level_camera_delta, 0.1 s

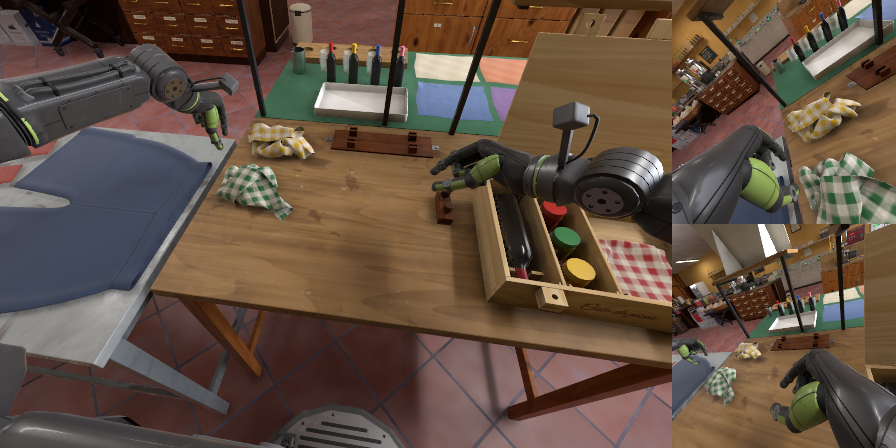R 177 335 384, -81 58 12, 16 2 99, 12, tips 15 28 124, 15 67 125, 7 44 74, -10 40 66, -21 39 59. L -266 394 592, 0 100 5, 0 5 -100, 22, tips 15 -21 125, 15 -73 126, 6 -43 74, -10 -40 66, -21 -39 60. Base. Head 8 50. Camera 530, 0 77 64, 100 0 0

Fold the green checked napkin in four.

R500500500t500500500i500500500m500500499r500500500l499500500 L511510495501511500499t500500500i500500500m500499500l499500499 B500500500 E500500
